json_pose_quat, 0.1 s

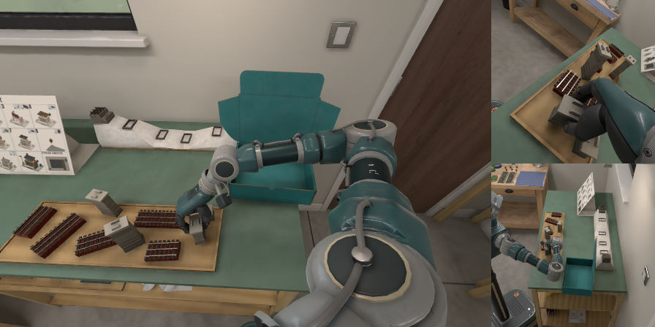R 400 -129 75, -17 10 -98, 51 86 0, 22, tips 15 27 124, 24 63 125, 6 64 125, -9 41 57, -21 41 53. Base. Head -42 46. Camera 113 -59 606, 52 -46 -72, -67 -74 0
{"arm": {"position": [0.400, -0.129, 0.075], "rotation": [0.095, -0.261, -0.960, -0.027], "gripper": 0.022, "thumb": [0.015, 0.027, 0.124], "index": [0.024, 0.063, 0.125], "middle": [0.006, 0.064, 0.125], "ring": [-0.009, 0.041, 0.057], "little": [-0.021, 0.041, 0.053]}, "base": [0.000, 0.000, 0.000], "head": [-0.733, 0.801]}

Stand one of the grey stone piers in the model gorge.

{"arm": {"position": [0.400, -0.130, 0.112], "rotation": [0.098, -0.302, -0.948, -0.034], "gripper": 0.007, "thumb": [0.017, 0.046, 0.118], "index": [0.023, 0.054, 0.122], "middle": [0.006, 0.054, 0.122], "ring": [-0.010, 0.042, 0.056], "little": [-0.021, 0.042, 0.051]}}
